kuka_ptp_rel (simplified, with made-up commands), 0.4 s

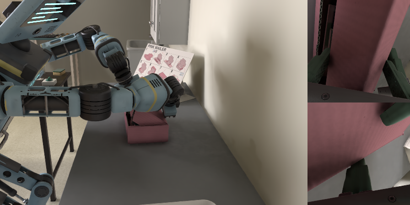R joints 122 10 -89 43 123 -66 24, 698 -3 71, 4 65 -76, -3 76 64, 0. L joints 144 12 -106 94 82 -73 -6, 585 3 113, 43 0 -90, 90 -1 43, 85. Torso joints 282. Base. Camera 452 -1083 538, 17 92 -35, 99 -17 2

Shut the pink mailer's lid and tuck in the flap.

R: PTP_REL {A1 -0.05, A2 -0.24, A3 0.05, A4 -0.54, A5 0.06, A6 -0.18, A7 -0.26}
L: PTP_REL {A1 -2.72, A2 -0.91, A3 2.19, A4 -6.28, A5 7.96, A6 -2.93, A7 -7.45}
L: GRIP(83.6)
